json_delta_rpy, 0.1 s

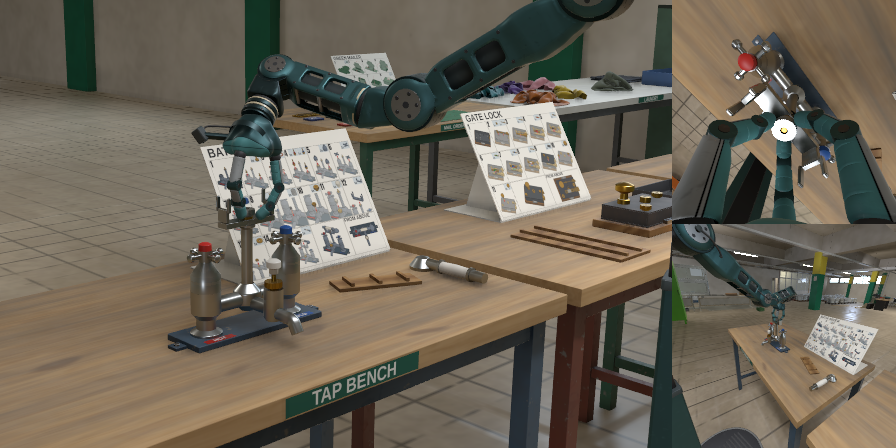R 626 97 1076, 0 17 -99, 0 -99 -17, 26, tips 0 -19 153, 19 11 154, -19 11 154. Base. Camera -235 1568 1465, 41 -88 -24, -90 -43 1

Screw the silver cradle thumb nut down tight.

{"arm": {"grip": 0.06, "thumb": {"thumb_x": 0.0, "thumb_y": 10.5, "thumb_z": -5.7}, "index": {"index_x": -12.9, "index_y": -7.0, "index_z": -8.9}, "middle": {"middle_x": 12.2, "middle_y": -7.1, "middle_z": -8.8}}}
